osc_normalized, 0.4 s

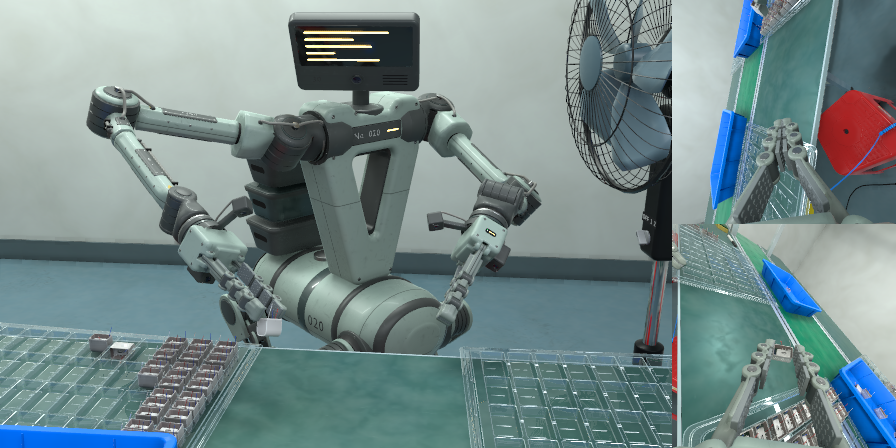R 550 -581 116, 94 1 -33, 15 -91 38, 29. L 656 -324 70, 31 -81 -50, -69 17 -71, 0. Camera 1359 -1088 555, -74 59 -32, 62 78 -1

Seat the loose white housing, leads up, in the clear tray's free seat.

[-0.147, -0.259, 0.019, 0.180, 0.049, -0.398, 0.59, 0.000, 0.000, 0.000, 0.000, 0.000, 0.000, 0.99]
